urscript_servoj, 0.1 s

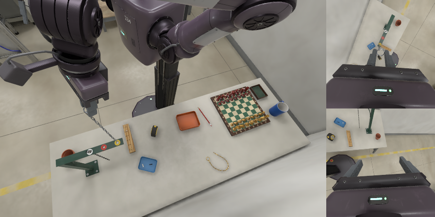R joints 20 104 26 142 -67 28 -89, 384 -206 612, 51 36 -78, 84 -41 36, 110. L joints 6 141 30 111 -78 49 -43, 413 292 695, 30 1 -95, 3 -100 0, 23. Torso joints 893. Base. Camera 383 522 1025, -29 -32 -90, -78 63 3
servoj([0.3462, 1.8137, 0.4587, 2.4719, -1.1696, 0.4946, -1.5599]) # right
rq_move(0) # right
servoj([0.1116, 2.4535, 0.5183, 1.9390, -1.3628, 0.8506, -0.7536]) # left
rq_move(201) # left
set_torso([0.893])
set_base([0.000, 0.000, 0.0000])

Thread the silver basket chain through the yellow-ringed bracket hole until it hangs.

servoj([0.1062, 2.4504, 0.5216, 1.9447, -1.3566, 0.8446, -0.7437]) # left
rq_move(254) # left
